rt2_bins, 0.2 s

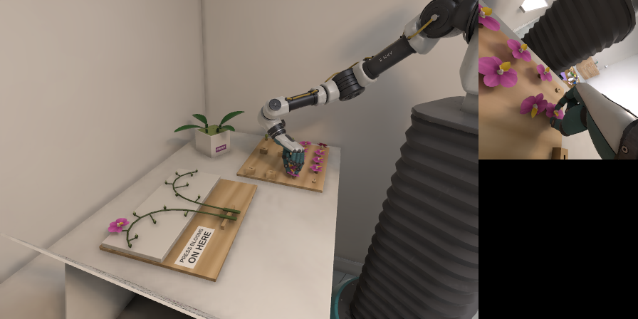R 278 -415 837, 18 25 -95, -49 86 14, 6, tips 16 33 124, 16 64 125, 6 44 69, -10 41 62, -22 40 55. Base. Camera 899 229 1333, -46 -76 -46, -86 51 2

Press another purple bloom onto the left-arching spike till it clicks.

0 128 128 129 128 128 128 255 128 128 128 128 128 128 128 128 128 128 128 128 128 128 128 128 128 128
